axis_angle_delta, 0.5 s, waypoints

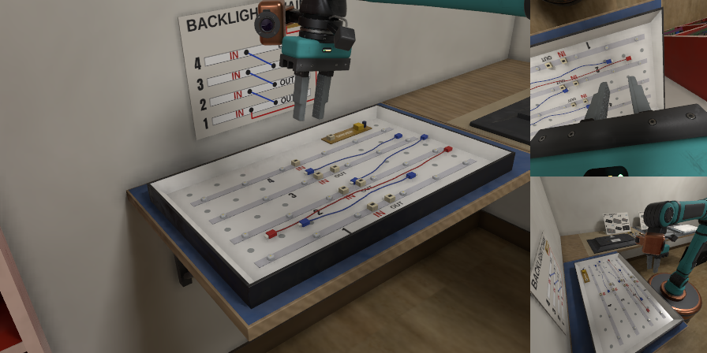R 630 -132 259, 7 18 -98, 41 89 19, 31. Camera 276 534 554, 49 -72 -48, -84 -53 -7

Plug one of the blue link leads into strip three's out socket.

position: 3.4 -7.2 -6.8; rotation: 0.47 0.08 -0.88 35.1
